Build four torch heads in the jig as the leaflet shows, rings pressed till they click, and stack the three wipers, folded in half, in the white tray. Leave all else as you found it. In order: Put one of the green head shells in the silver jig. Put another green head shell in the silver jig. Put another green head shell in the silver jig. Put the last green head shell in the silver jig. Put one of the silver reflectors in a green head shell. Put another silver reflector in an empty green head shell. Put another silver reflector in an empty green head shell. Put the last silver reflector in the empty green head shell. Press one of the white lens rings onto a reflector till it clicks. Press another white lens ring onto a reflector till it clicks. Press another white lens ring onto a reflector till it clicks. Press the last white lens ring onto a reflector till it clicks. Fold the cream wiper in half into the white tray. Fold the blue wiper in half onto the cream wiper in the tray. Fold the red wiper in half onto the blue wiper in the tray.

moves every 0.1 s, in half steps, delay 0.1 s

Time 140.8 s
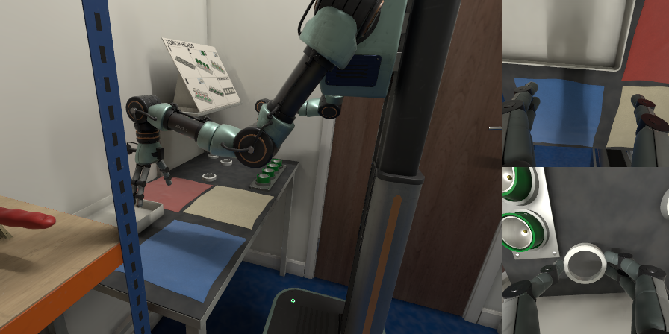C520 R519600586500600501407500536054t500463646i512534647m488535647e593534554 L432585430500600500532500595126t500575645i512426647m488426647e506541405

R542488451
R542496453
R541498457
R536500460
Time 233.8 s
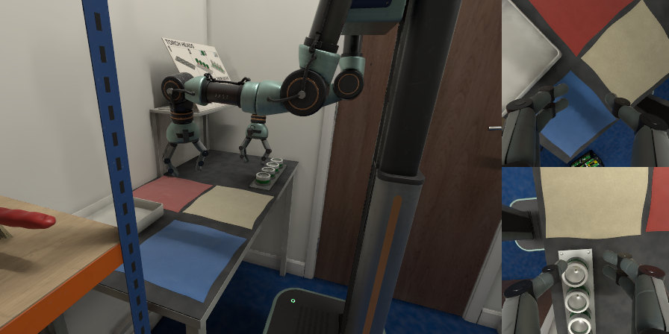C520 R506585506493599485407499536050t500465645i512533647m488533646e585511490 L456571438498599516593496537049t500536645i512470646m488470646e532510403

R489506489495498505500 L530530510505532503500i500494501m500494501
R487506488495498503500 L532532511505532503500
R489506489495500503500 L530532510505530503500
R489508489493500502500 L530530510505530503500
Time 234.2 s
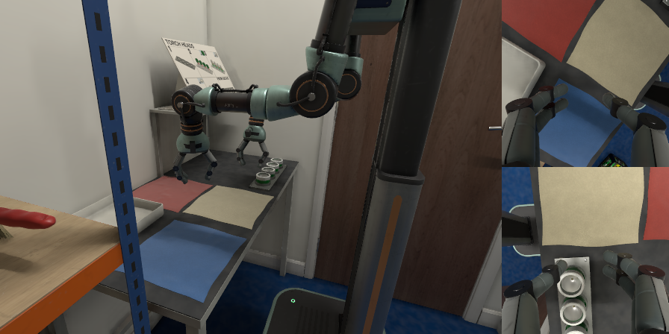C520 R503587504490598481406497535050t500465645i512533647m488533646e583511491 L463579441500598520599497513049t500534645i512467646m488467646e537511403

R488510491493500504500 L533532509505530503500
R488514491495500505500 L529534508505528503500
R492518490497500503500 L527536509505524503500
R493526488497502505500 L527542509505522505500
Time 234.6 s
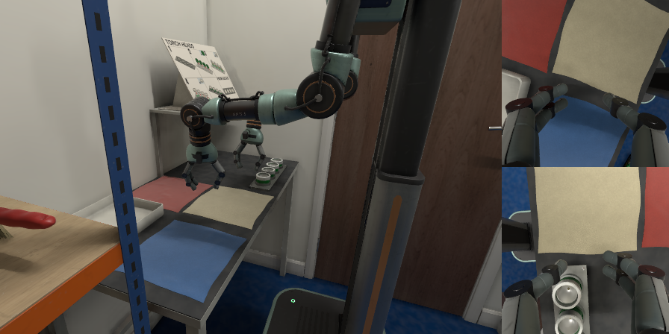C520 R500590501488596476406497535050t500465645i512533647m488533646e581511492 L469586443503597523600500490049t500534645i512467647m488467647e540511403

R490532489497502505500 L525544509507518506500
R492536492497500505500 L523544508507514506500
R494536492498500506500 L521544508505514505500
R496534493498502506500 L521540508505512505500
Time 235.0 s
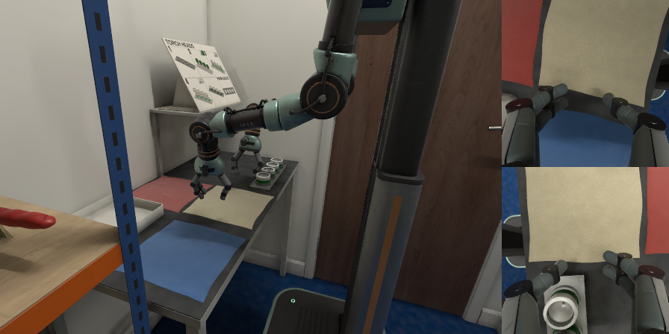C520 R498597499485595474407495536050t500465645i512533647m488533646e578511494 L474596445502596527597504476049t500534645i512467647m488467647e542511403

R496528493 L517532507505510505500
R497518495499500504500 L512522503
R499510496 L508512502501504502500
R501504498
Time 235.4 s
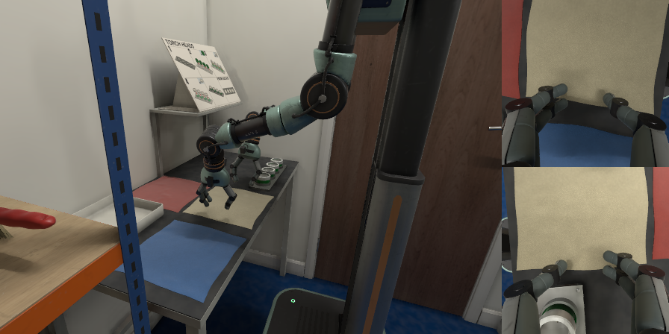C520 R497603497482594473407492536050t500465645i512533647m488533646e576511495 L477603447502596529595508470050t500534645i512467647m488467647e542511403

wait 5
L502498499
hold
hold
hold
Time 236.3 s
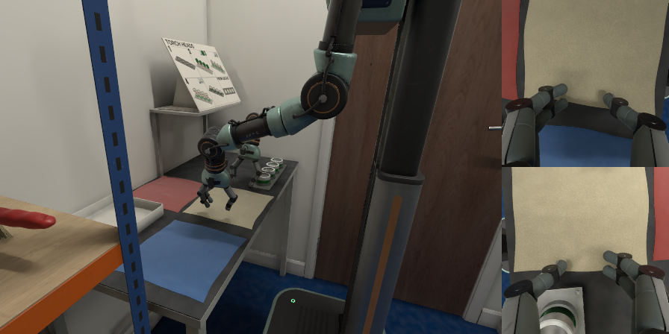C520 R497604497481594473407492536050t500465645i512533647m488533646e576511495 L477604447501596530595508469050t500534645i512467647m488467647e542511403

R502500501
R502502501500502500500 L502502501
R500506500 L502506501
R501510498 L502510501
R501514498 L502514501
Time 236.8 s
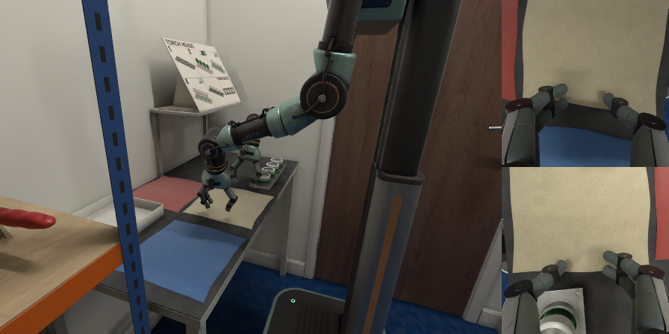C520 R497605497481594473408492537050t500465645i512533647m488533646e575511495 L478605447501596530595508469050t500534645i512467647m488467647e541511403

R503516497 L502516501500502500500
R503518497502502501500 L504518499
R501518498 L504518499
R501514498 L502514501498502501500
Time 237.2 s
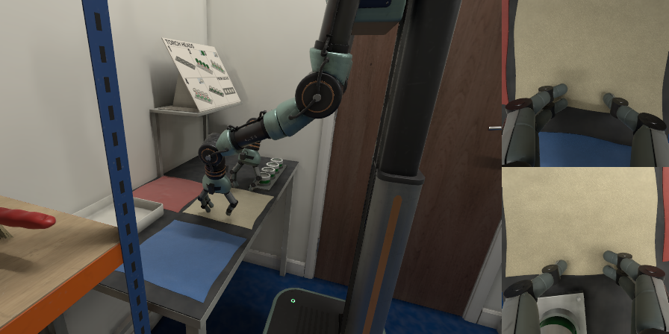C520 R497610497481594474408492538050t500465645i512533647m488533646e573511496 L478609447502596529594508468050t500534645i512467647m488467647e539511404

R502512499502500499500 L502510501
R502508499 L502508501
R502506499
L502502499
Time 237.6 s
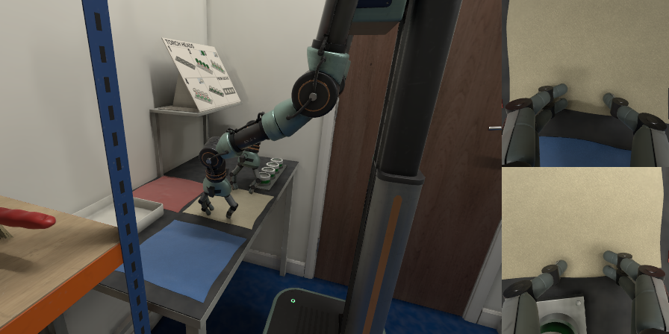C520 R497611497481595474408492538050t500466645i512533647m488533646e571511496 L478611447502596528594508467050t500534645i512467647m488467647e537511404

Rt500500501
hold
Lt500501501
Rt500503501i500496500m500496500 Lt500497501i500504500m500504500
Rt500504500i500495500m500495500 Lt500496500i500505500m500505500
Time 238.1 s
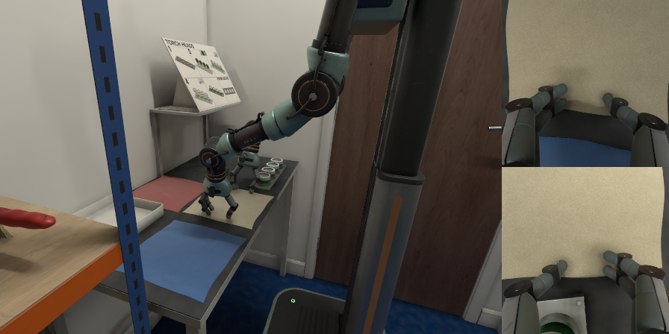C520 R497611497482595474408493538050t500466645i512533647m488533646e571511497 L478612447502596528594508467049t500533645i512467647m488467647e537510404

Rt500505500i500495500 Lt500495500
Rt500505500i500495500m500495500 Lt500495500i500505500m500505500
Ri500495500m500495500 Lt500495500i500505500m500505500
Ri500495500m500495500 Lt500495500i500505500m500505500
